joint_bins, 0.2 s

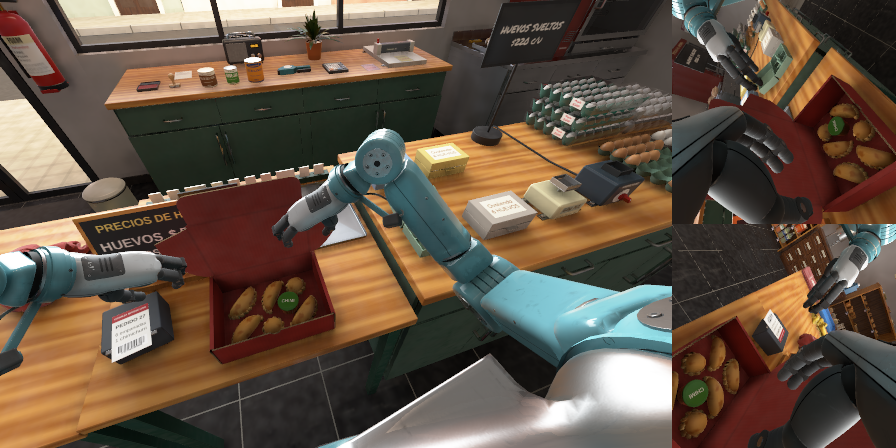R joints 32 25 -17 115 59 -92 -50, 450 -141 285, 34 1 -94, 8 100 4, 62, tips 16 8 125, 21 85 126, 4 85 125. L joints 41 37 -35 115 67 -77 -41, 451 130 283, 34 0 -94, -8 100 -3, 40, tips 15 -19 124, 21 -74 125, 4 -74 125. Torso joints 449. Base. Head -26 46. Camera 102 -35 687, 63 -30 -72, -43 -90 0

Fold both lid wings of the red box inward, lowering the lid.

128 128 128 128 128 128 128 165 128 128 128 128 128 128 128 128 128 128 128 128 128 128 128 128 107 128 128 128 128 128 128 128 128 128 128 134 137 115 128 128
